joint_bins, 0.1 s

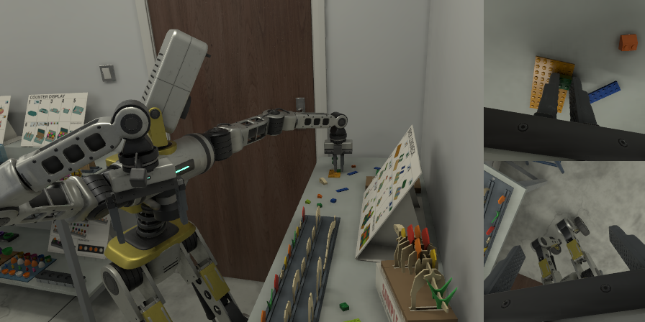R joints 136 59 -100 109 -57 110 -101, 340 -260 297, 0 0 -100, -41 -91 0, 110. L joints 89 93 -104 39 102 -80 -122, 196 768 19, 0 1 -100, 92 40 0, 15. Torso joints 322. Base. Camera 916 -630 651, -63 70 -34, 76 64 -10

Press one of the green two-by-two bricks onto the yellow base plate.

128 128 128 128 128 128 128 255 128 129 128 129 128 128 128 57 128 128 128 128
